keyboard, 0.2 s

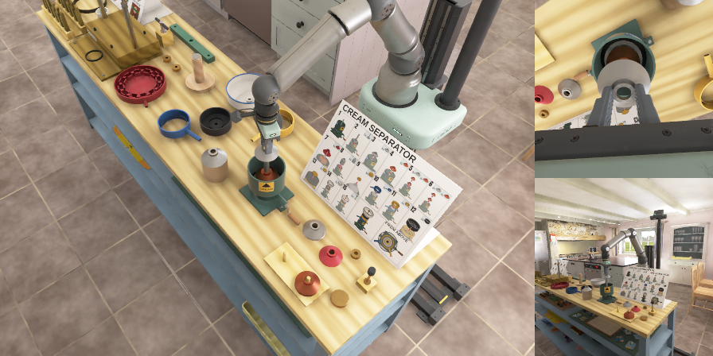R 0 998 880, 0 100 1, -31 -1 95, 27. Base. Camera 2049, 0 80 60, 100 0 0

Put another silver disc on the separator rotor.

> f17 x27
